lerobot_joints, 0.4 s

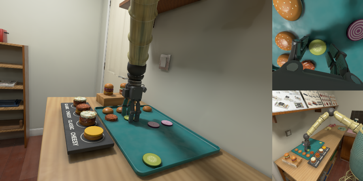R joints 120 9 39 93 -54 -49 59, 768 14 22, 0 0 -100, -6 -100 0, 66. Torso joints 672. Base. Camera 415 -539 285, 54 81 -21, 84 -53 14
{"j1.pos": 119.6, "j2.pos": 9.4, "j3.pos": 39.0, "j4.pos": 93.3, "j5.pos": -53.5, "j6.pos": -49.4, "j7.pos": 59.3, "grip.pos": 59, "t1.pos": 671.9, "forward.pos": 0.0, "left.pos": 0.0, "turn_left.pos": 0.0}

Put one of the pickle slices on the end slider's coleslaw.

{"j1.pos": 119.7, "j2.pos": 9.4, "j3.pos": 39.1, "j4.pos": 93.4, "j5.pos": -53.5, "j6.pos": -49.4, "j7.pos": 59.3, "grip.pos": 42, "t1.pos": 671.9, "forward.pos": 0.2, "left.pos": 0.0, "turn_left.pos": 0.0}
